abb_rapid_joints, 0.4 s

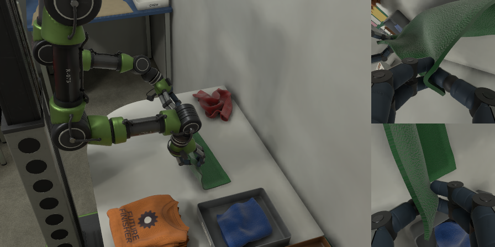R joints -2 -16 101 10 -96 7, 395 -183 135, 47 8 -88, 87 -16 46, 0, tips 0 -5 142, 12 6 144, -12 5 144. L joints 1 -21 95 33 -35 -131, 407 78 157, 27 -83 -49, 69 52 -50, 0, tips 0 5 141, 12 -7 144, -12 -6 144. Torso joints 838. Base. Camera 61 -1103 1152, 23 72 -65, 95 -30 0
T_ROB_R: MoveAbsJ [-1.7,-16.1,101.3,9.8,-96.4,6.8], vmax, fine, tool0;
T_ROB_R: g_MoveTo 0.0;
T_ROB_R: Set_thumb [0.0,-5.3,141.9];
T_ROB_R: Set_index [11.5,5.6,144.5];
T_ROB_R: Set_middle [-11.5,5.3,144.5];
T_ROB_L: MoveAbsJ [1.3,-21.3,94.6,32.9,-35.0,-131.0], vmax, fine, tool0;
T_ROB_L: g_MoveTo 0.0;
T_ROB_L: Set_thumb [0.0,4.6,141.2];
T_ROB_L: Set_index [11.5,-6.5,144.3];
T_ROB_L: Set_middle [-11.5,-5.7,143.6];
Set_torso [837.7];
Set_base [0.0,0.0,0.0];

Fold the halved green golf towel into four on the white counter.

T_ROB_R: MoveAbsJ [-2.0,-16.7,98.5,9.7,-96.7,6.9], vmax, fine, tool0;
T_ROB_R: Set_thumb [0.0,17.3,127.6];
T_ROB_R: Set_index [11.5,-13.5,134.7];
T_ROB_R: Set_middle [-11.5,-13.7,133.6];
T_ROB_L: MoveAbsJ [-0.4,-23.2,93.1,28.6,-32.5,-125.0], vmax, fine, tool0;
T_ROB_L: Set_thumb [0.0,-15.9,128.2];
T_ROB_L: Set_index [11.5,11.8,134.3];
T_ROB_L: Set_middle [-11.5,10.5,134.9];
